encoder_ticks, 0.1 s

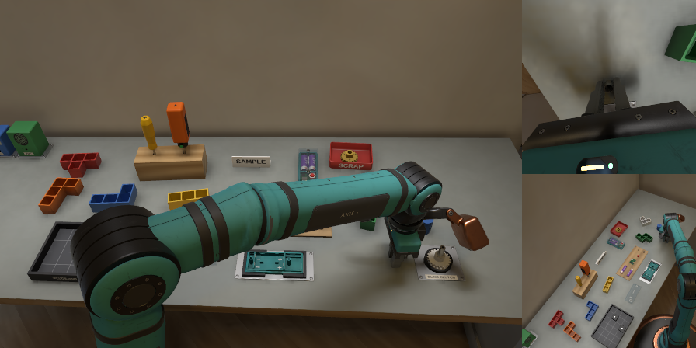R joints -19 6 104 0 70 29, 666 209 15, 0 0 -100, 17 99 0, 17. Base. Camera 308 -332 846, 9 73 -68, 98 -17 -5
1831,2116,3232,2046,2843,2374,17,0,0,2048

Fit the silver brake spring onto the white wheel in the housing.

1831,2116,3232,2046,2843,2374,10,0,0,2048
